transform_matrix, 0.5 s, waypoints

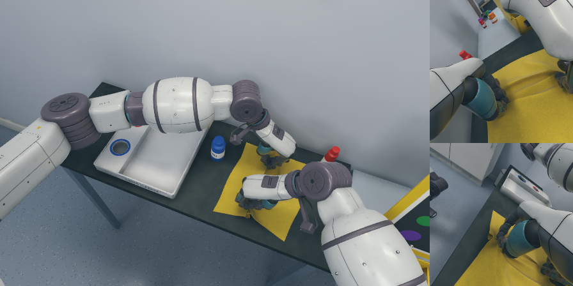R 636 -244 20, 0 0 -100, -4 100 0, 0, tips 24 65 146, 30 77 152, 6 53 151. L 788 -243 19, 0 -1 -100, -17 99 -1, 0, tips 20 -47 151, 31 -56 153, 8 -55 151. Base. Camera 314 -240 777, 51 20 -84, 43 -90 4
right matrix: -0.999 -0.039 0.003 0.636 -0.039 0.999 -0.002 -0.244 -0.003 -0.002 -1.000 0.020; gripper: 0.000; thumb: 0.024 0.065 0.146; index: 0.030 0.077 0.152; middle: 0.006 0.053 0.151
left matrix: -0.986 -0.168 -0.004 0.788 -0.168 0.986 -0.007 -0.243 0.005 -0.007 -1.000 0.019; gripper: 0.000; thumb: 0.020 -0.047 0.151; index: 0.031 -0.056 0.153; middle: 0.008 -0.055 0.151
base: 0.000 0.000 0.000

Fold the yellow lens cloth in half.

right matrix: -0.999 -0.039 0.002 0.633 -0.039 0.999 0.007 -0.245 -0.002 0.007 -1.000 0.062; thumb: 0.025 0.078 0.140; index: 0.030 0.067 0.149; middle: 0.007 0.050 0.148
left matrix: -0.986 -0.168 -0.005 0.791 -0.168 0.986 -0.016 -0.243 0.008 -0.015 -1.000 0.059; thumb: 0.025 -0.072 0.141; index: 0.028 -0.039 0.144; middle: 0.007 -0.050 0.148
